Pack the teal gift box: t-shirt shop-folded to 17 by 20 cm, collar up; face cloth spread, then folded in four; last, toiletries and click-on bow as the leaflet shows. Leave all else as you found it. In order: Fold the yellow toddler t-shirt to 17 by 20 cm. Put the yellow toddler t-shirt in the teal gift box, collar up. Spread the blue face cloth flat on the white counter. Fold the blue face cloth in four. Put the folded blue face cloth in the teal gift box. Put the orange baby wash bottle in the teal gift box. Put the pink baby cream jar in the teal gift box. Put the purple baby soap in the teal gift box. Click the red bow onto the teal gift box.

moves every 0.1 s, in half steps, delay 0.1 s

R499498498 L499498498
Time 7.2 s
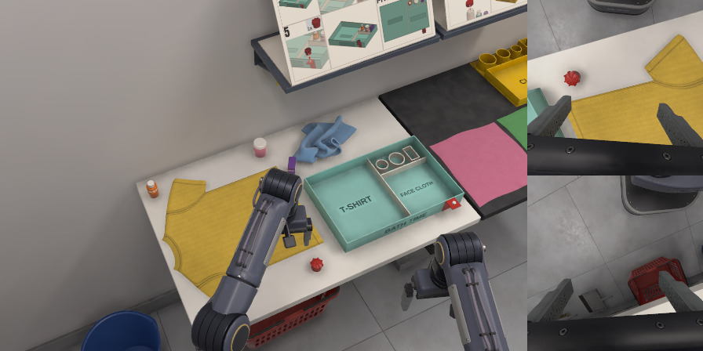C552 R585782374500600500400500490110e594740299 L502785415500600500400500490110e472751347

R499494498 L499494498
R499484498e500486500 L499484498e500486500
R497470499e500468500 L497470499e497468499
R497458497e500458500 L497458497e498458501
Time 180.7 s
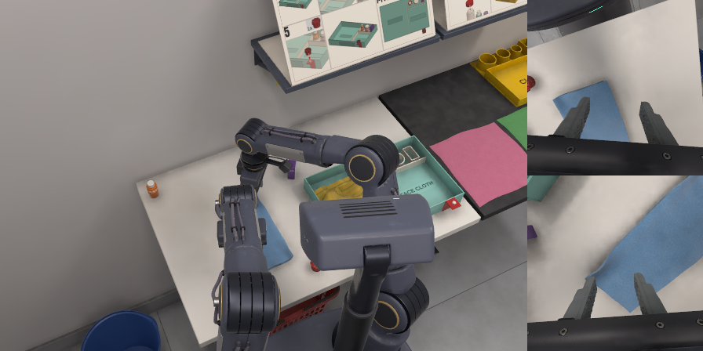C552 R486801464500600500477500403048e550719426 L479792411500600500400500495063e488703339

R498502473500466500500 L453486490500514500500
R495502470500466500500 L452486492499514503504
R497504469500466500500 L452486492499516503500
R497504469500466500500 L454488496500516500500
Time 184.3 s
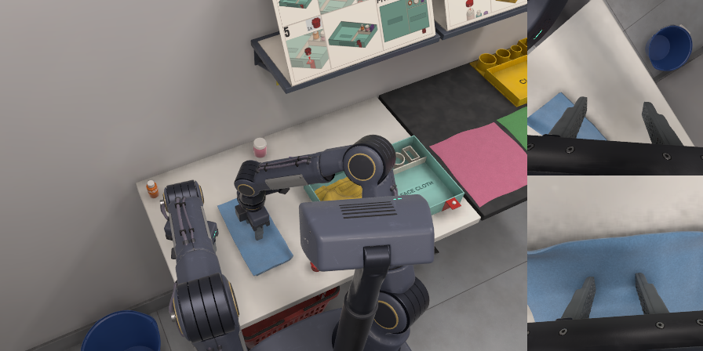C552 R484819447500600500543500410050e549721428 L451786408500600500403500525070e472702337

hold
hold
hold
R502504499500500500495
hold
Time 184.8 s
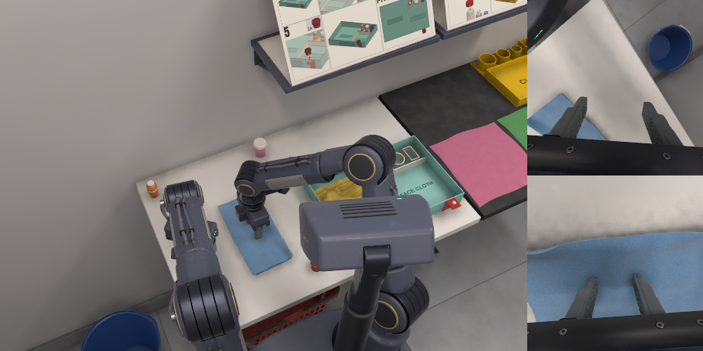C552 R484819447500600500543500410045e549721428 L451786408500600500403500525070e472702337

R502504499500500500496
hold
R501504497500500500495
hold
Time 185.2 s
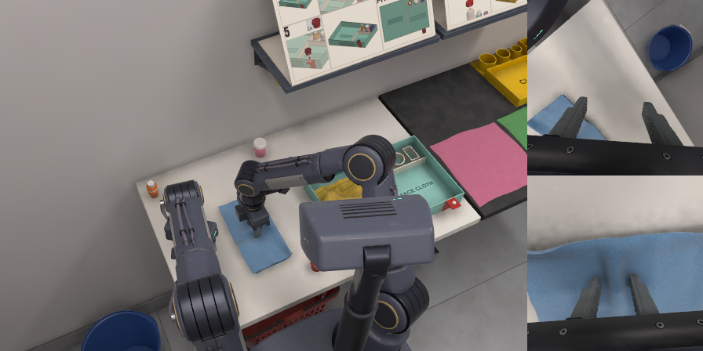C552 R484819447500600500543500410036e549721428 L451786408500600500403500525070e472702337

hold
R501504497500500500495
hold
R503504497499500498495
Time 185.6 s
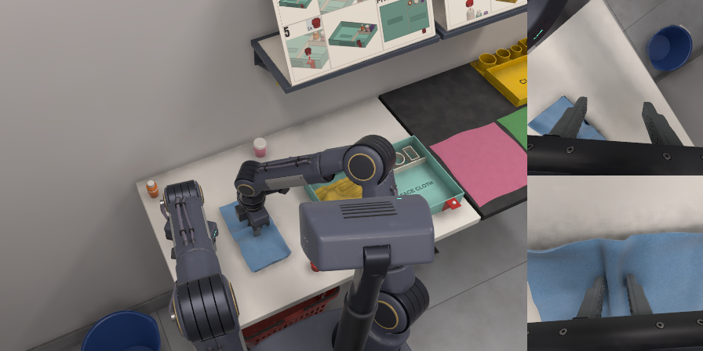C552 R484819447500600500543500410027e549721428 L451786408500600500403500525070e472702337

hold
hold
R502504499498500501495
hold
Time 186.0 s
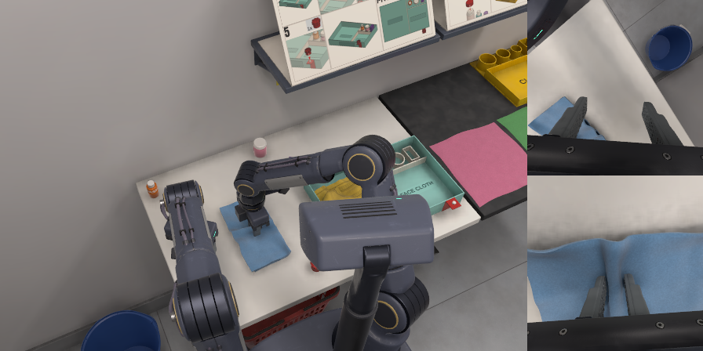C552 R484819447500600500543500410023e549721428 L451786408500600500403500525070e472702337

R501504497500500500500
hold
R502504499500500500491
R502504499500500500491
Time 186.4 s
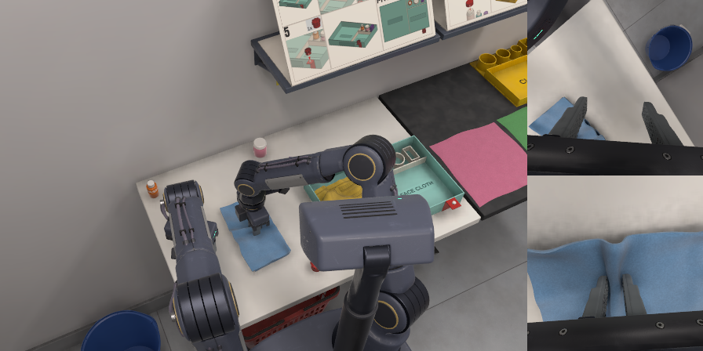C552 R484819447500600500543500410018e549721428 L451786408500600500403500525070e472702337

R502504499500500500494
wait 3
R502504499500500500495
hold
R502502499
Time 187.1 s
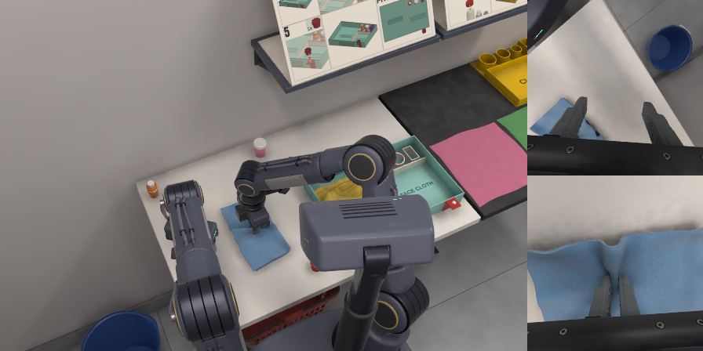C552 R484819447500600500543500410009e549721428 L451786408500600500403500525070e472702337

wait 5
R502482499
R502460499
R501448497
R501444497
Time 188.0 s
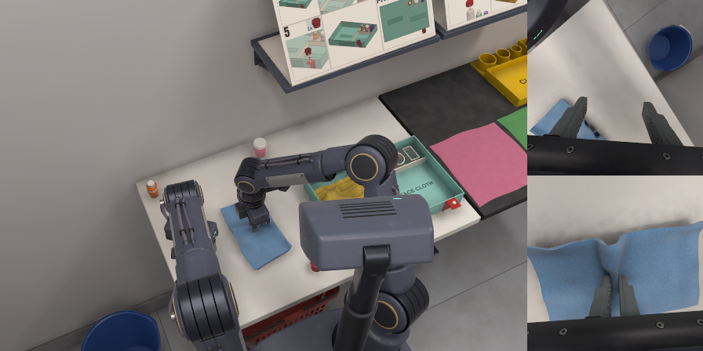C552 R484815447500600500543500410009e551720427 L451786408500600500403500525070e472702337

R502440499
R502438499
R506436500
R508438499
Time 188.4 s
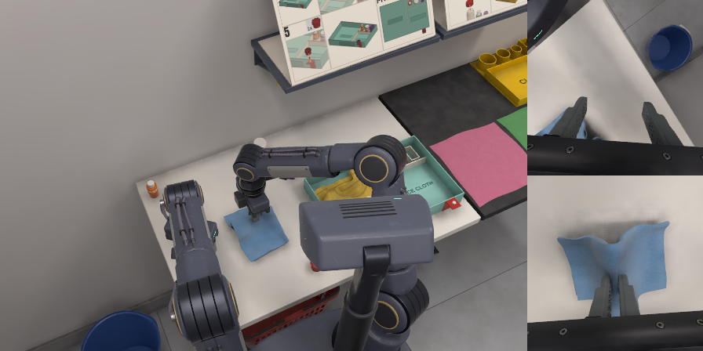C552 R484802447500600500543500410009e554717424 L451786408500600500403500525070e472702337

R511438500
R513442501
R519446506503500501500
R526452507505500502500
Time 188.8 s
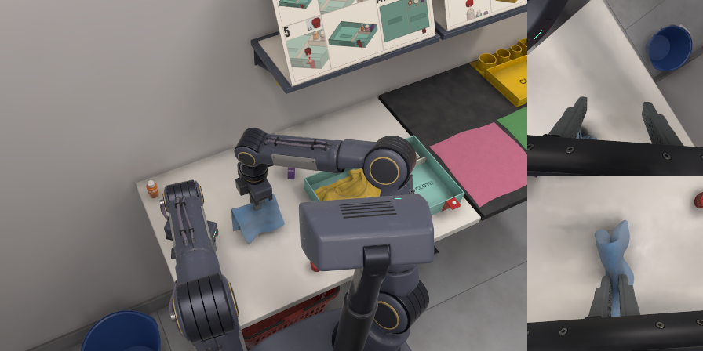C552 R487789448500600500543500410009e558714420 L451786408500600500403500525070e472702337

R538454511507500502500
R548456514508500504500
R556460518508500504500
R558466517507500502500
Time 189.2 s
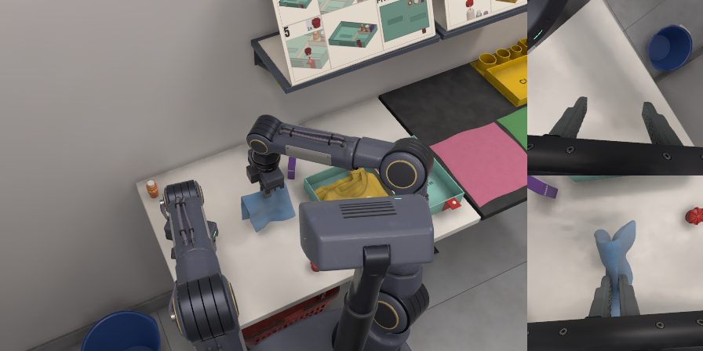C552 R494779451498600505543505410009e567711416 L451786408500600500403500525070e472702337

R538478511
hold
R500500500500500500500
R499500498
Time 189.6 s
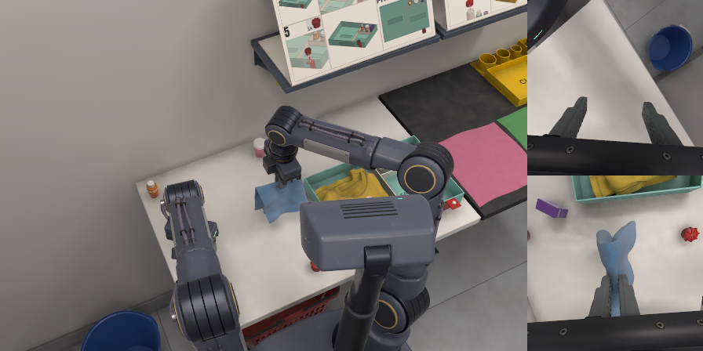C552 R502774453497600507543508410009e573709412 L452786408500600500403500525070e472702337

hold
hold
hold
hold
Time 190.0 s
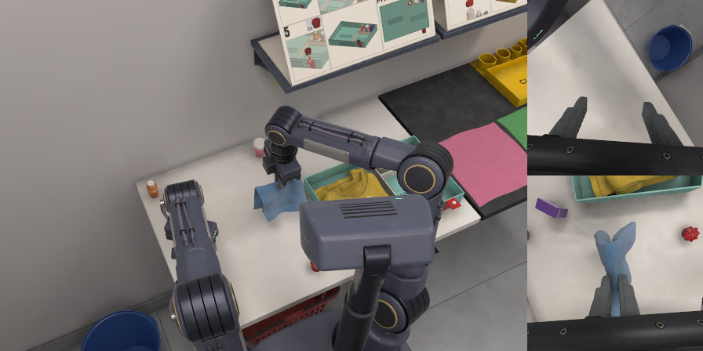C552 R502775453497600507543508410009e573709412 L452786408500600500403500525070e472702337

hold
hold
hold
hold
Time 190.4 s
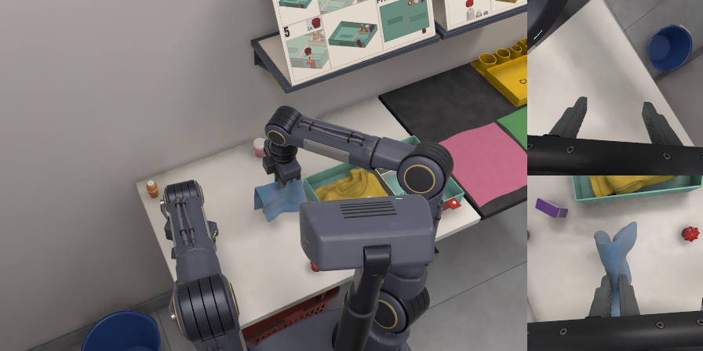C552 R502775453497600507543508410009e573709412 L452786408500600500403500525070e472702337

hold
hold
hold
hold
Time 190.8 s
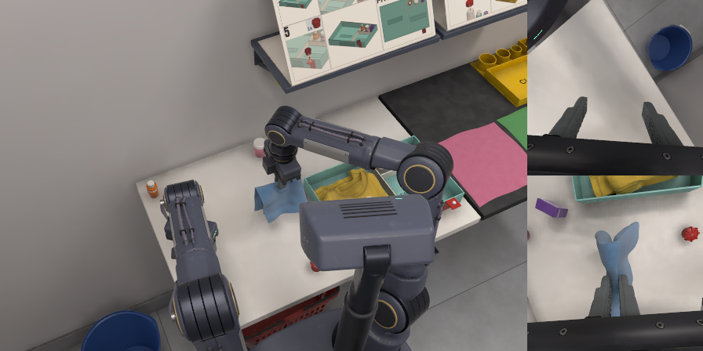C552 R502775453497600507543508410009e573709412 L452786408500600500403500525070e472702337

hold
hold
hold
hold
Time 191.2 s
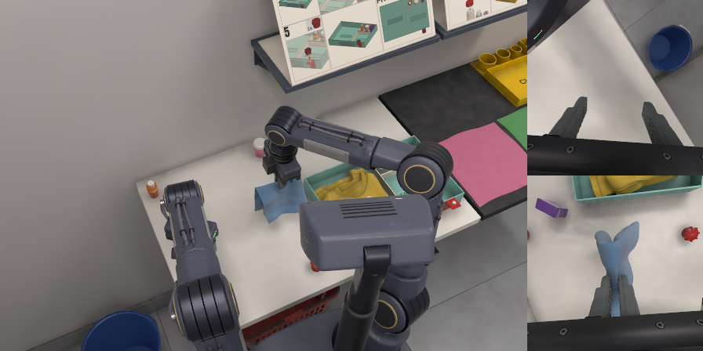C552 R502775453497600507543508410009e573709412 L452786408500600500403500525070e472702337

hold
hold
hold
hold
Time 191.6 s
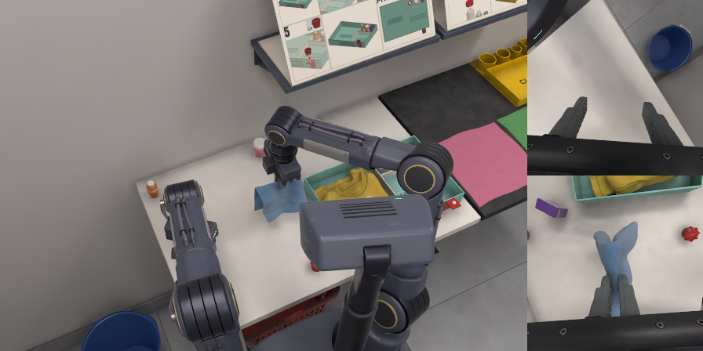C552 R502775453497600507543508410009e573709412 L452786408500600500403500525070e472702337

hold
hold
hold
hold
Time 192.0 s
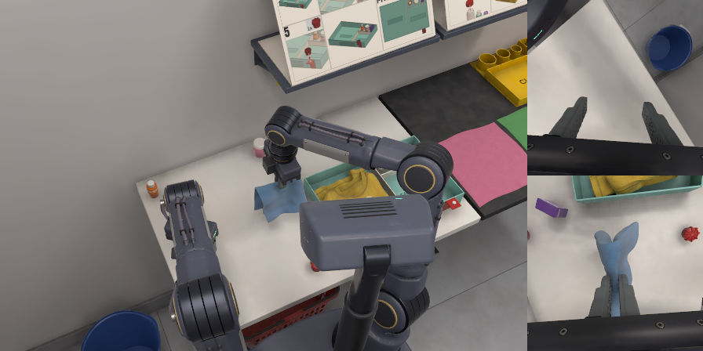C552 R502775453497600507543508410009e573709412 L452786408500600500403500525070e472702337

hold
hold
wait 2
R531496514503500501500
R562496528505500502500
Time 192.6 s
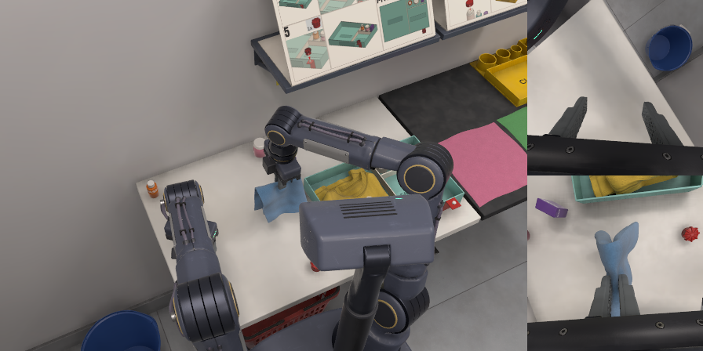C552 R503775454496600508543508410009e573709412 L451786408500600500403500525070e472702337

R575494534508500504500
R575494534508500504500
R572496533507500502500
R573498535507500502500
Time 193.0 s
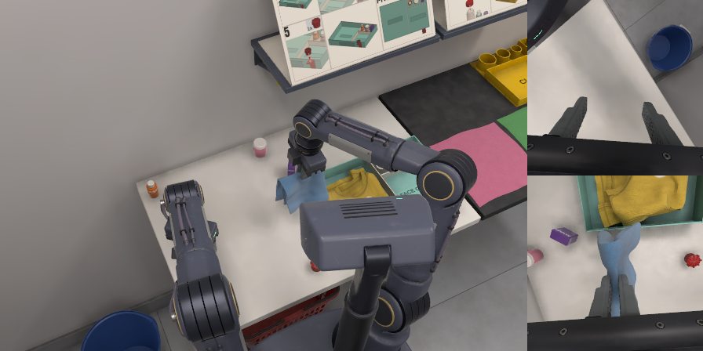C552 R519774461494599512542514410009e582708406 L452786408500600500403500525070e472702337

R570496534508500504500
R573496535508500504500
R570496534507500502500
R570498534507500502500
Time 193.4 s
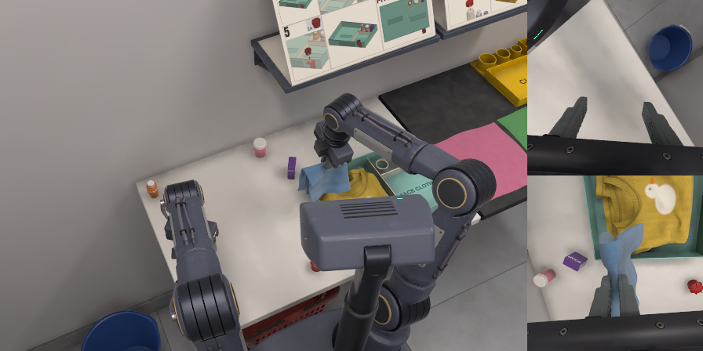C552 R534773469492598517542519411009e589708400 L452786408500600500403500525070e472702337

R570498534508500504500
R570498534506500504500
R573496535505500502500
R573498537507500502500
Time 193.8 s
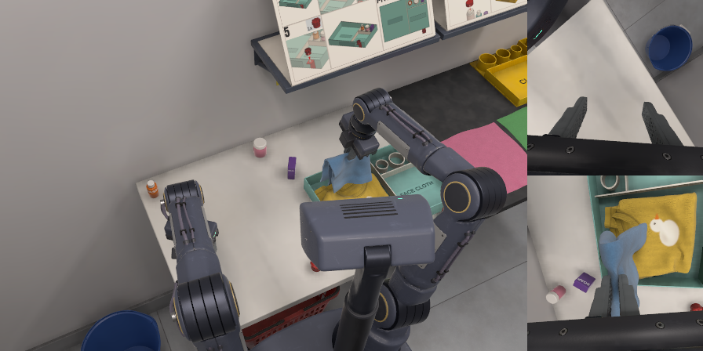C552 R550773477489597521542524412009e592707396 L452786408500600500403500525070e472702337

R574498539507500502500
R574498539505500502500
R574500539505500502500
R575502540507500502500
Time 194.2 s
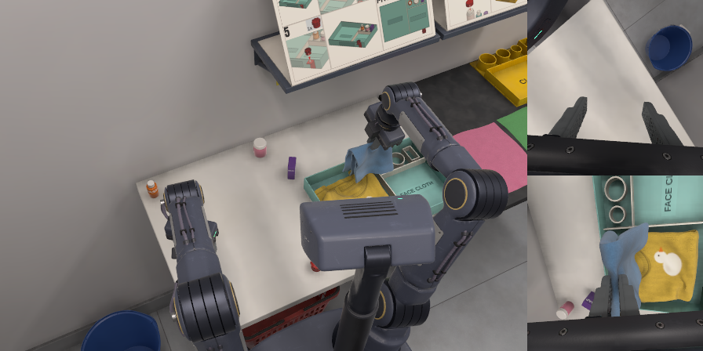C552 R566773486488596525541528413009e593708396 L452786408500600500403500525070e472702337

R570502540507500502500
R563500538505500502500
R555500533505500502500
R550504531505502502500
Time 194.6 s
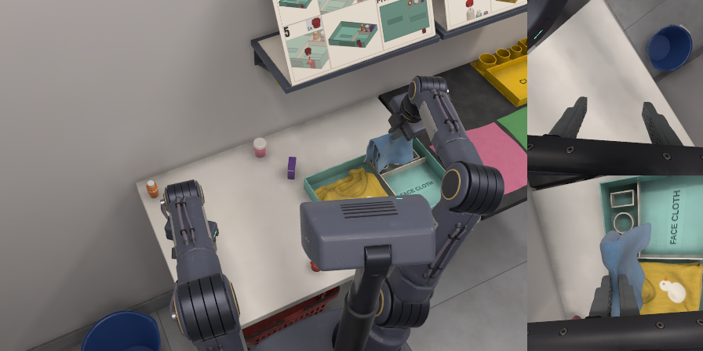C552 R581774495486595528541532414009e593709400 L452786408500600500403500525070e472702337

R542506527504502500500
R538510527
R529514526
R523516521
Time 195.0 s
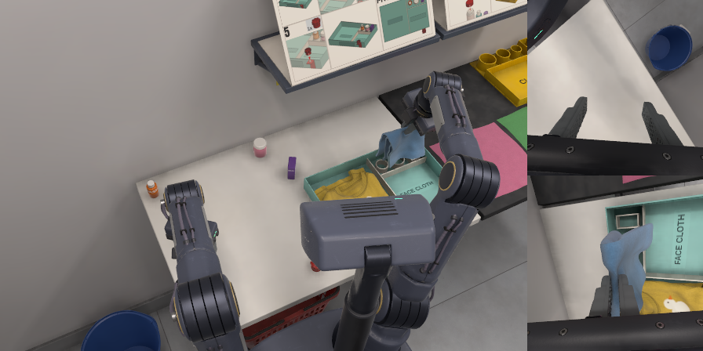C552 R590776502486594530540534415008e593710405 L452786408500600500403500525070e472702337

R513510512
hold
hold
hold
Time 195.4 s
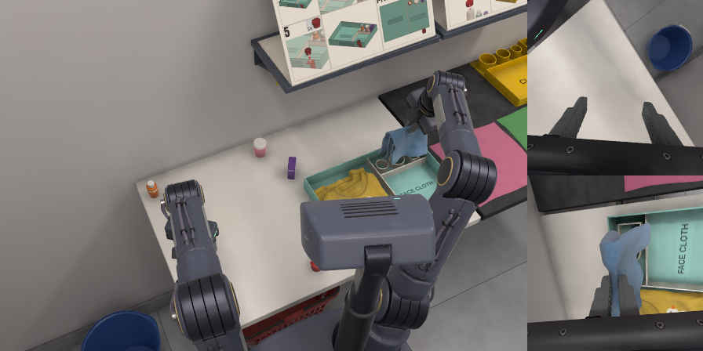C552 R593779505486594531540534415008e593712409 L452786408500600500403500525070e472702337

hold
hold
R497496497
hold
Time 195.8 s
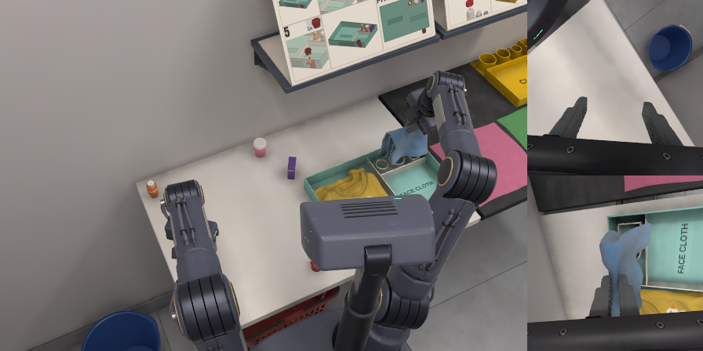C552 R592778504486594531540534415008e593712409 L452786408500600500403500525070e472702337

hold
R499498496
hold
hold
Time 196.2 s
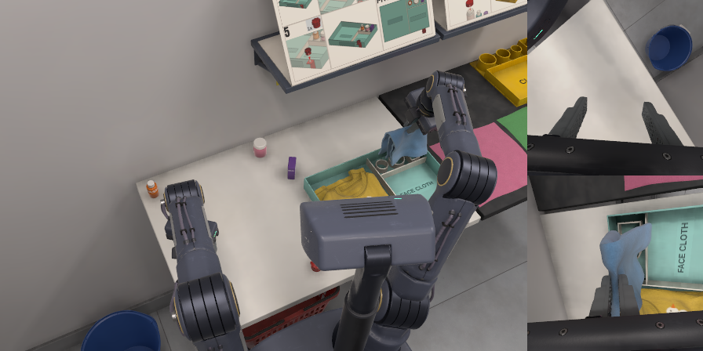C552 R592778504486594531540534415008e593712409 L452786408500600500403500525070e472702337

hold
hold
hold
R496504506
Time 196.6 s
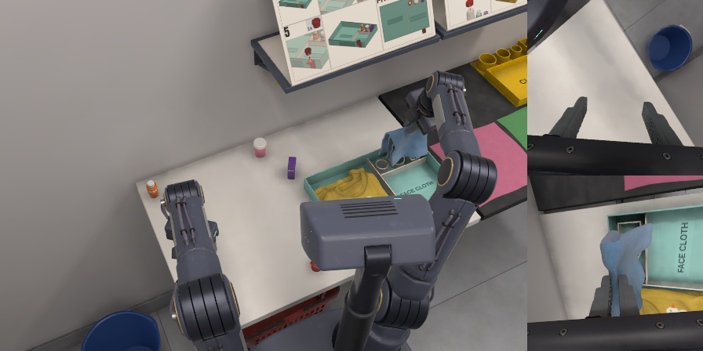C552 R592778504486594531540534415008e593712409 L452786408500600500403500525070e472702337

R492512512
R490516512
R492514512
R496512506
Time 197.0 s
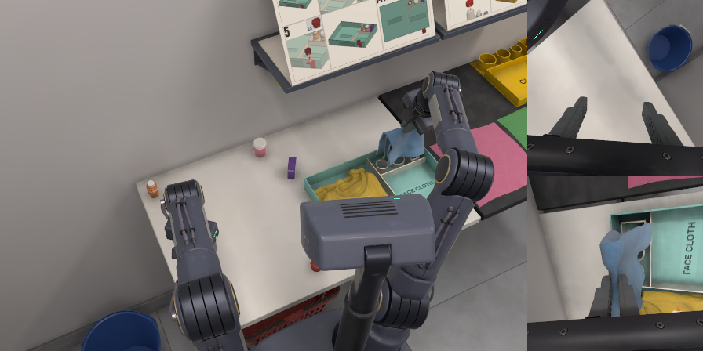C552 R590781507486594530540534415008e593713411 L452786409500600500403500525070e472702337

R497514503
R497516499
R499516496
R502514495
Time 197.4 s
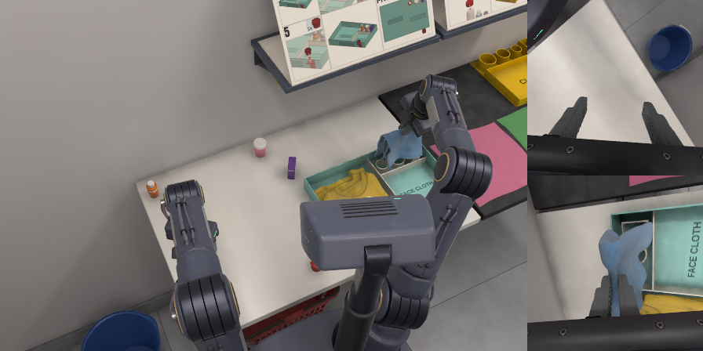C552 R590785508486594530540534415008e592714413 L452786408500600500403500525070e472702337

R502514493
R502514493
R504512492
R504508488
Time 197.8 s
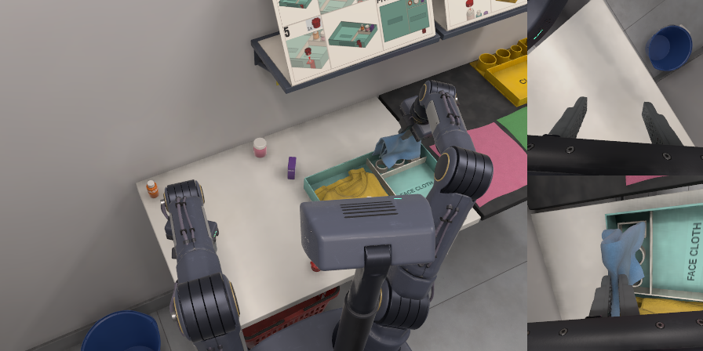C552 R590789507486594531540534415008e593714413 L452786408500600500403500525070e472702337

R506506483498500501500
R509504478497500499500
R510506475497500499500
R511504472497500499500
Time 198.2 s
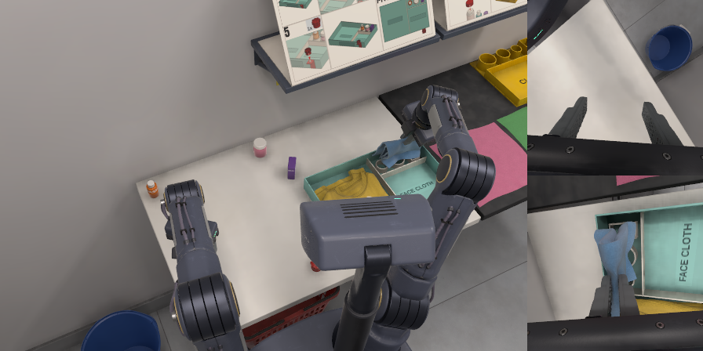C552 R592791503486595529540532414008e593713412 L452786408500600500403500525070e472702337

R512504470497500497500
R512504470497498497500
R512506470496498500500
R513508472496500500500
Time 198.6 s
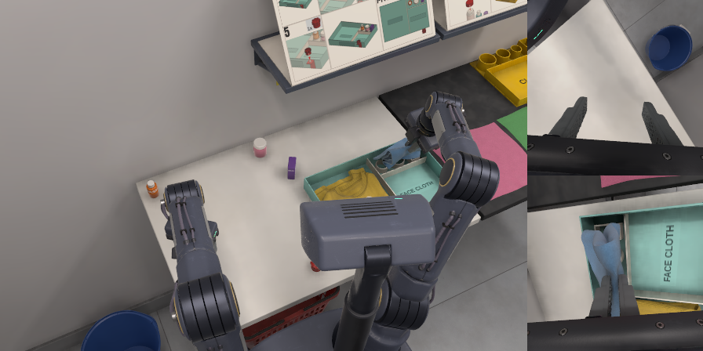C552 R595792497487595527541530414008e594712408 L452786408500600500403500525070e472702337

R512510474495500498500
R510512475494500496500
R510514475495500498500
R510514475495500498500
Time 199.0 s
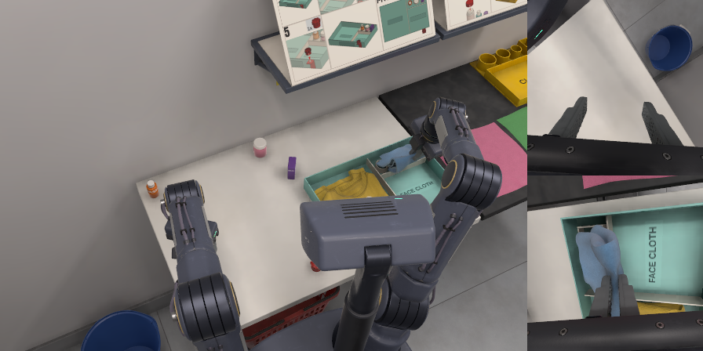C552 R597795492489597523542526413009e594711406 L452786408500600500403500525070e472702337

R512516474495500498500
R510518475495500498500
R508518476495500498500
R505510485
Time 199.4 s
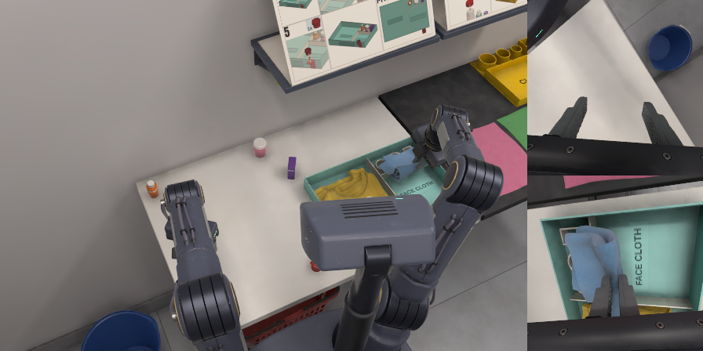C552 R600799487490598520542522412008e594711404 L452786408500600500403500525070e472702337

R502502493497500499500
R500498496
hold
hold
R505504490497500499500
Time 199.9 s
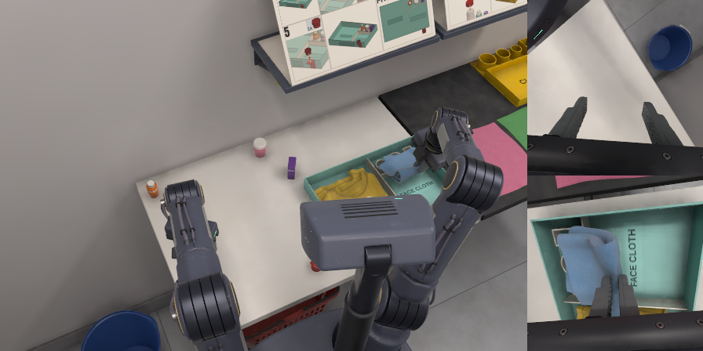C552 R600800486491598518542520412008e594711404 L452786409500600500403500525070e472702337

R510512481497500497500
R513516478495500498500
R512514481494500496500
R510514481494500496500
